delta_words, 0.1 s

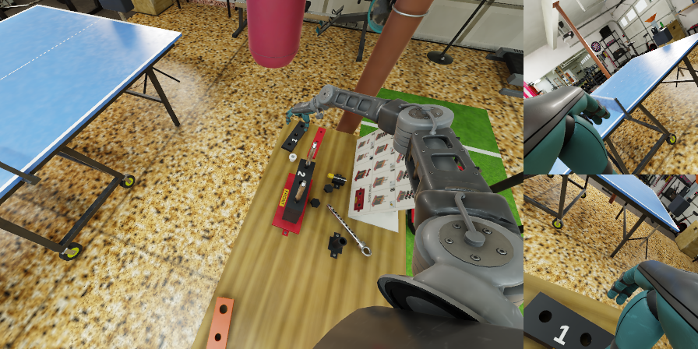R 170 684 668, 0 100 0, -83 0 55, 78, tips 15 1 124, 24 93 125, 7 93 125, -10 40 66. L -481 398 -69, -27 92 28, 65 39 -65, 96, tips 15 12 123, 21 -106 124, 4 -106 125, -13 -107 122. Base. Head -45 60. Camera 764, 0 87 50, 100 0 0

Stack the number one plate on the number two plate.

R right 1 down 13 near 2 tipaway 0 close 1t500501500i500500500m500500500r500500500 L right 0 E500500
